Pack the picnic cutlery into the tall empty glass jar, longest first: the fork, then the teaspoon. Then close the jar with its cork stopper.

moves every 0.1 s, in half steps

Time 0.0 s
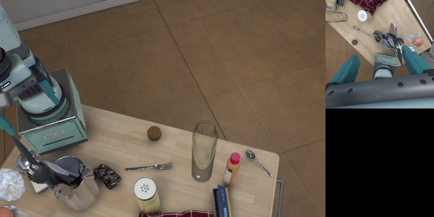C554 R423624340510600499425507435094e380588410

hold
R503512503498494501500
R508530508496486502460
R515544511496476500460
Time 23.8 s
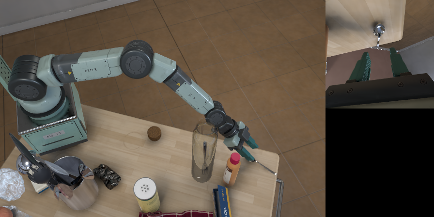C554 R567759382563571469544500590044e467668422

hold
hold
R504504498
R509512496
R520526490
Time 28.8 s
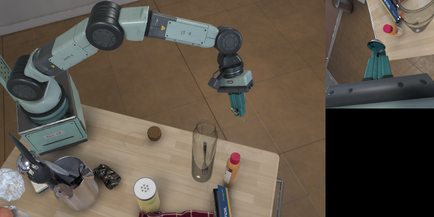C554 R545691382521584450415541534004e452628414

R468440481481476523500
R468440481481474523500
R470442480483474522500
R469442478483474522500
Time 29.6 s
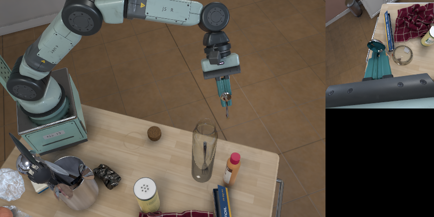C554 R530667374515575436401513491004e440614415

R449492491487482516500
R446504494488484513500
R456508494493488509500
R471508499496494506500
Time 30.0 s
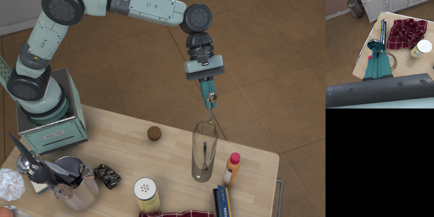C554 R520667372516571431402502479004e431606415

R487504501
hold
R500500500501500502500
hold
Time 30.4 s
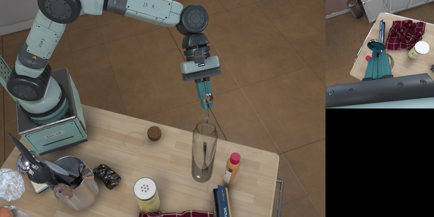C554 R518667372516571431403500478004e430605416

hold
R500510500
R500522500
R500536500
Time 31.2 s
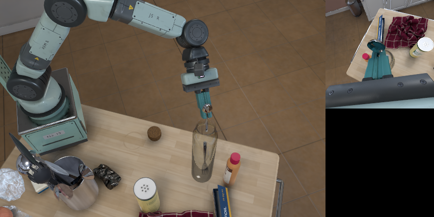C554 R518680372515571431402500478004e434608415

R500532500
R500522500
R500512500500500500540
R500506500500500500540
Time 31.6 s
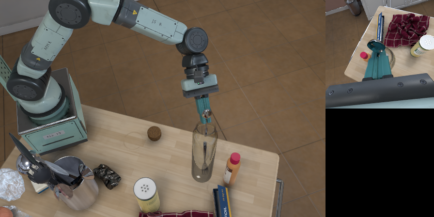C554 R518685372515571431402500478004e435609415

R500502500500498500540
R500500500500498500540
R500498500500500500538
hold
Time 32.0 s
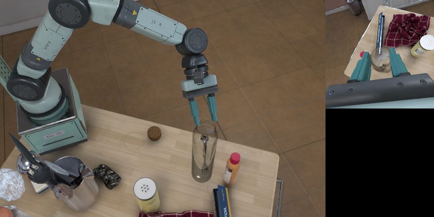C554 R518686372516571431403500477044e435609415

hold
hold
hold
hold
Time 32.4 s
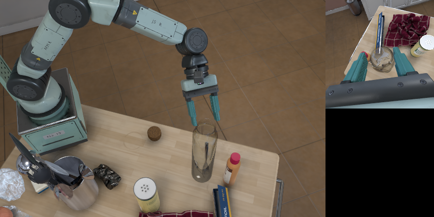C554 R518686372516571431403500477057e435609415

hold
hold
hold
R499488507502502499500
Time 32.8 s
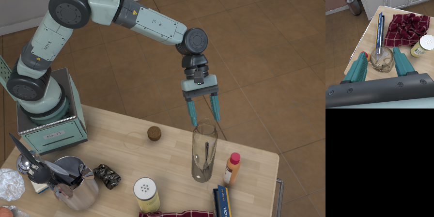C554 R518686372516571431403500477057e435609415

R496476517506504498524
R490470528512506497500
R480476534519508499500
R466506538525510498500
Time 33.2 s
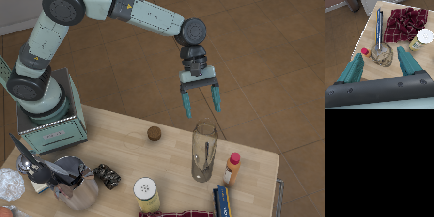C554 R516680377514576437402503481081e431606415

R451544538531514496500
R444568536533516495500
R441574535533516497500
R440578533533516497500
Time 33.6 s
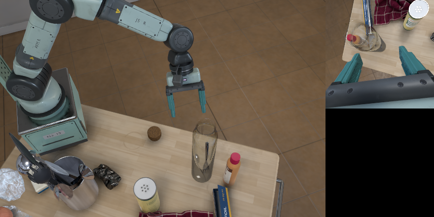C554 R504693385510588455401508494081e426603413

R442578533535516496500
R443576530535516496500
R442576528535516496500
R446574527533514497500
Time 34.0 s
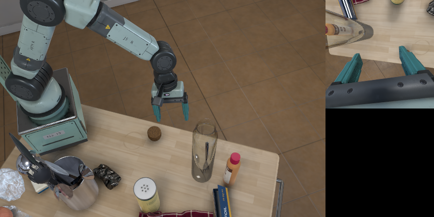C554 R492709391509597477401511508081e423601408

R446574522533514497500
R447572519534516494500
R449570519534516494500
R450570516533516495500
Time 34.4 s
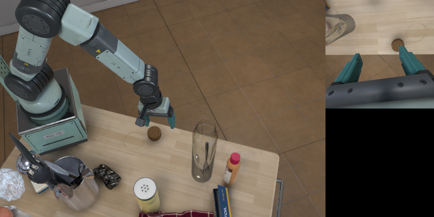C554 R480725396511599501403511522081e423603398

R449572512533516497500
R450572510535516496500
R452570509534516494500
R460566512532514493500
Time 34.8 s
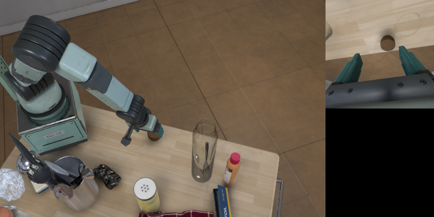C554 R470741398516596524407506536081e423612376

R467564516531514496500
R484558524526512496500
R500550532520510496500
R508536529513506499500
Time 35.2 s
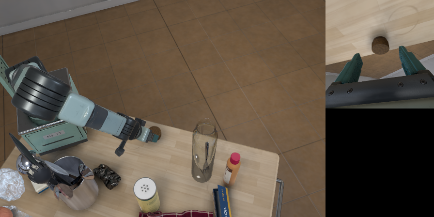C554 R466753403522589540411502545081e422629356

R508524520508504499500
R506510510
hold
hold
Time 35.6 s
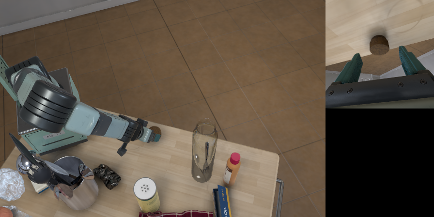C554 R467756406523587543412500547081e424634353

hold
R502506506
R507510512
R514518523
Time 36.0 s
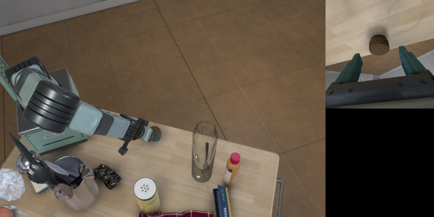C554 R468758408523587543412500547081e426635354

R519526531
R521532535
R521532535
R517528525
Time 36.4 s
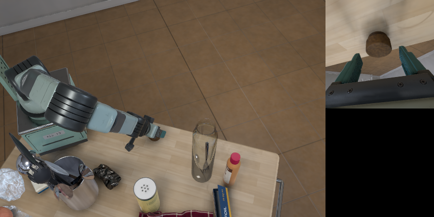C554 R473764415523587543412500547081e435641357

R509524516
R505518507
R503510503
R500504500
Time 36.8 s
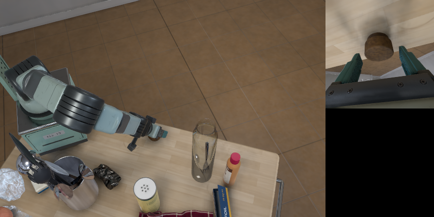C554 R474768417523587543412500547081e438645358

hold
hold
R500500500500500500460
R500500500500500500460
R500500500500500500460
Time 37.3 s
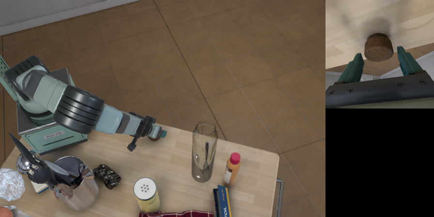C554 R474768417523587543412500547067e438645358

R500500500500500500460
R500500500500500500460
R500500500500500500490
R500500500500500500490
R500500500500500500490
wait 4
R500486500500502500500
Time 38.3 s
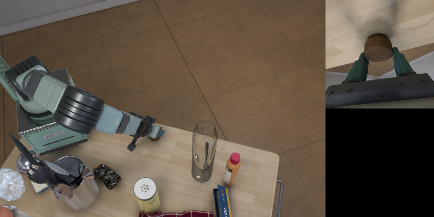C554 R474768417523587543412500547053e438645358

R500468500500504500500
R504446498500508500500
R510428492501512502500
R520416481501518502500
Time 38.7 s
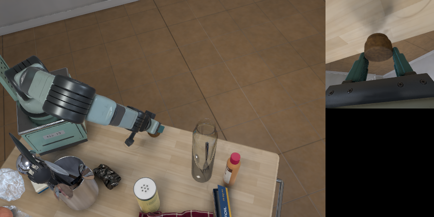C554 R475757416525587541415500552053e433635361

R530408473500522500500
R536406468502524499500
R541404464502524499500
R540404462500524500500
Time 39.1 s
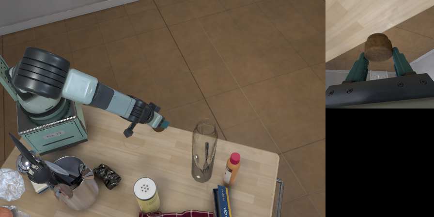C554 R482737409532587537425500566053e422618367

R542404461500526500500
R542404461500526500500
R542404461500526500500
R542404459500526500500e469454562
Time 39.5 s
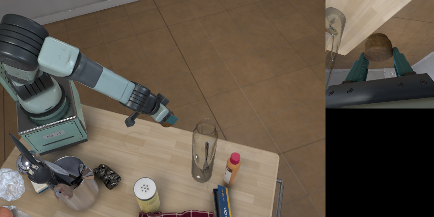C554 R491716401538587530439500579053e413605378

R543406458499526498500
R542406461499526498500
R543406458500528500500
R543406458500528500500
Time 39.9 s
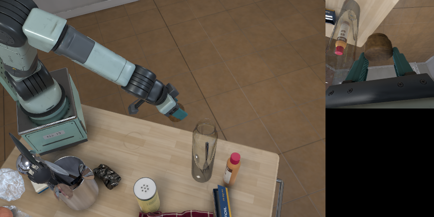C554 R500695392544587522456500590053e408598390

R544408456500528500500
R544420456500524500500
R544434456500522500500
R546456455500520500500
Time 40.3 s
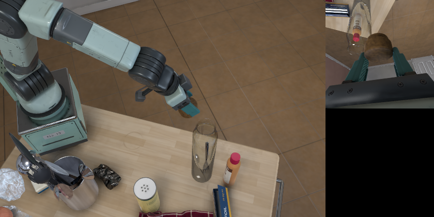C554 R510678383547587513474499596053e409597394

R546478455499516498500
R543500458499512498500
R538508465500508500500
R528510473500506500500
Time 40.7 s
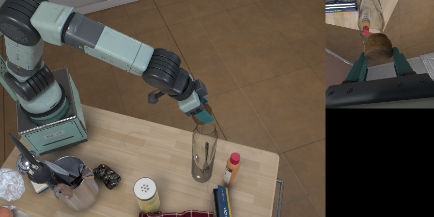C554 R519676374548587509483499599053e416601391

R517506484
hold
R501500497
R500500500
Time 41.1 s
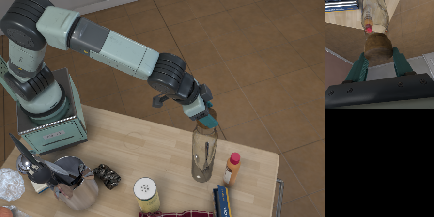C554 R521677372548587508484500599053e418603390

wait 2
R500504500
R500510500
R500518500
R500522500
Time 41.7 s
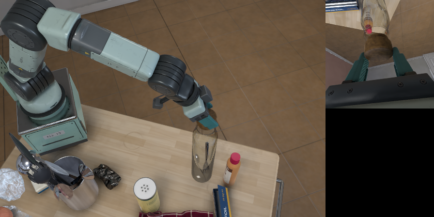C554 R521679372548587508484500599053e418603389

R500522500
R500520500
R500518500
R500516500
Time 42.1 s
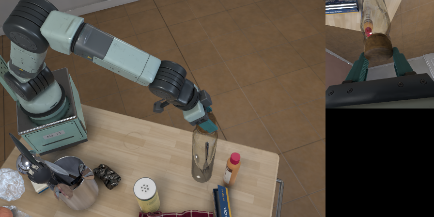C554 R521683372548587508484500599053e419604388

R500516500
R500514500
R500516500
R500520500
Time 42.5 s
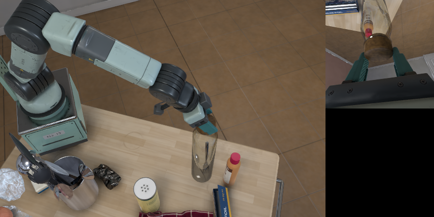C554 R521685371549587508484500599053e420604388

R498524501
R499524503
R501524502
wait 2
R498520501
R498516501
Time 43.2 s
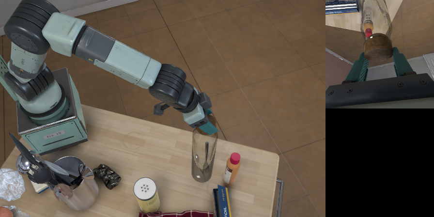C554 R521685371549587508484500599053e420604388

R501510502
R501506502501502502526
hold
hold
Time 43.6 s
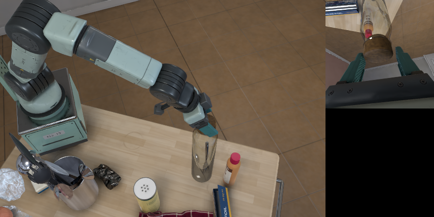C554 R521686372548587507485500599075e420604388

R499500498
hold
R497492499
R496482500
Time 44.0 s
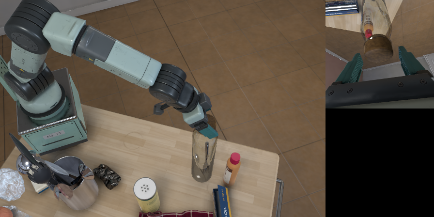C554 R521685371548587507485500599079e420604388

R491466499
R487454499
R480446498
R472444496
